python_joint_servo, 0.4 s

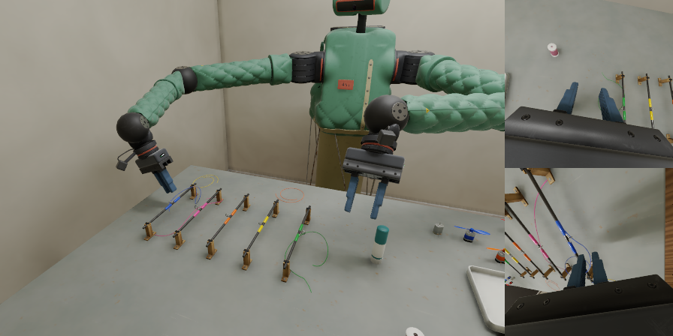R joints 85 68 -90 80 113 -79 -153, 816 -582 861, 1 41 -91, -32 -86 -39, 13. L joints 87 23 -85 86 58 -67 -131, 978 -52 961, 58 -19 -79, -31 -95 0, 40. Torso joints 578. Camera 1506 -153 1304, -87 -21 -44, -22 97 -2
right.servo_j([1.480, 1.184, -1.570, 1.389, 1.967, -1.383, -2.663])
right.gripper.move(0.013)
left.servo_j([1.514, 0.396, -1.476, 1.493, 1.018, -1.169, -2.278])
left.gripper.move(0.040)
torso.move(0.578)

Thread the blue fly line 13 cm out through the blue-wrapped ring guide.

right.servo_j([1.448, 1.188, -1.561, 1.416, 1.955, -1.346, -2.750])
left.servo_j([1.512, 0.396, -1.477, 1.493, 1.016, -1.169, -2.278])
